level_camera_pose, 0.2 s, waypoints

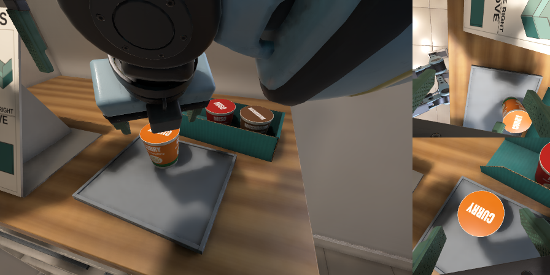R -73 154 242, -21 79 58, 94 0 34, 92. L -260 76 216, 0 100 0, 42 0 91, 110. Base. Head 3 38. Camera 1160, 0 62 79, 100 0 0
R482539311479579558594500534092 L435519304500600500542500591110 B500500500 E500500

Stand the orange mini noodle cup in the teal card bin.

R482539310478579558594500534092 E499500
